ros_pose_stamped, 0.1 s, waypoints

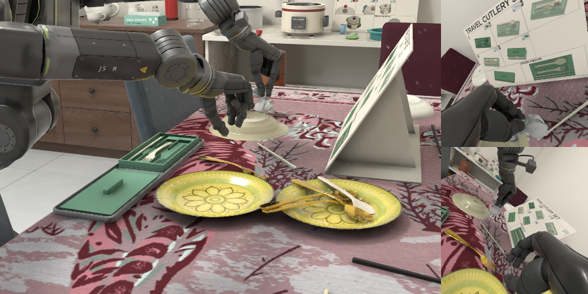R 461 -256 888, 21 27 -94, 58 74 34, 18, tips 15 31 124, 24 64 125, 7 63 125, -10 41 66, -21 39 59. L 539 30 886, 1 -4 -100, -95 -32 1, 0, tips 19 -40 125, 26 -51 126, 6 -43 123, -10 -43 56, -22 -42 51. Base. Camera 479 -1302 1197, -3 95 -32, 100 3 -1
right_pose: {position: {x: 0.4609, y: -0.2563, z: 0.8884}, orientation: {x: 0.321, y: 0.931, z: 0.163, w: 0.058}}
right_gripper: {position: 0.0177}
right_thumb: {thumb_x: 0.0148, thumb_y: 0.0306, thumb_z: 0.1241}
right_index: {index_x: 0.0241, index_y: 0.0635, index_z: 0.1254}
right_middle: {middle_x: 0.0067, middle_y: 0.0631, middle_z: 0.1250}
right_ring: {ring_x: -0.0096, ring_y: 0.0405, ring_z: 0.0656}
right_little: {little_x: -0.0209, little_y: 0.0393, little_z: 0.0593}
left_pose: {position: {x: 0.5395, y: 0.0301, z: 0.8865}, orientation: {x: 0.812, y: -0.583, z: 0.014, w: 0.014}}
left_gripper: {position: 0.0000}
left_thumb: {thumb_x: 0.0189, thumb_y: -0.0398, thumb_z: 0.1253}
left_index: {index_x: 0.0256, index_y: -0.0510, index_z: 0.1260}
left_middle: {middle_x: 0.0059, middle_y: -0.0433, middle_z: 0.1232}
left_ring: {ring_x: -0.0104, ring_y: -0.0429, ring_z: 0.0561}
left_little: {little_x: -0.0219, little_y: -0.0417, little_z: 0.0510}
base: {forward: 0.0000, left: 0.0000, turn_left: 0.000}

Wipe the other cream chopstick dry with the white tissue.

right_pose: {position: {x: 0.4607, y: -0.2552, z: 0.8882}, orientation: {x: 0.322, y: 0.931, z: 0.161, w: 0.056}}
right_gripper: {position: 0.0186}
right_thumb: {thumb_x: 0.0149, thumb_y: 0.0299, thumb_z: 0.1240}
right_index: {index_x: 0.0241, index_y: 0.0636, index_z: 0.1254}
right_middle: {middle_x: 0.0071, middle_y: 0.0631, middle_z: 0.1251}
right_ring: {ring_x: -0.0096, ring_y: 0.0399, ring_z: 0.0650}
right_little: {little_x: -0.0207, little_y: 0.0393, little_z: 0.0593}
left_pose: {position: {x: 0.5563, y: 0.0642, z: 0.9145}, orientation: {x: 0.751, y: -0.655, z: 0.050, w: 0.065}}
left_thumb: {thumb_x: 0.0160, thumb_y: -0.0519, thumb_z: 0.1213}
left_index: {index_x: 0.0225, index_y: -0.0429, index_z: 0.1232}
left_middle: {middle_x: 0.0059, middle_y: -0.0428, middle_z: 0.1229}
left_ring: {ring_x: -0.0105, ring_y: -0.0430, ring_z: 0.0558}
left_little: {little_x: -0.0213, little_y: -0.0410, little_z: 0.0512}
base: {forward: -0.0002, left: 0.0003, turn_left: 0.000}
